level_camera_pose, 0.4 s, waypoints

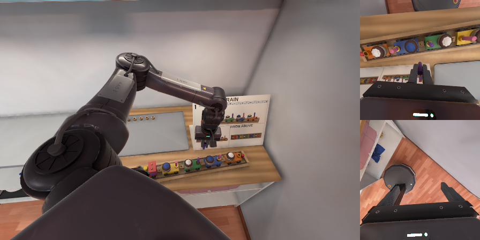R 408 448 -167, 0 100 0, 74 0 -67, 110. L 121 594 367, -1 100 0, -100 -1 7, 11. Base. Head 42 48. Camera 720, 0 74 67, 100 0 0
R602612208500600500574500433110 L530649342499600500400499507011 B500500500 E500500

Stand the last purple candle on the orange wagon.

L567649337500600500405500469007
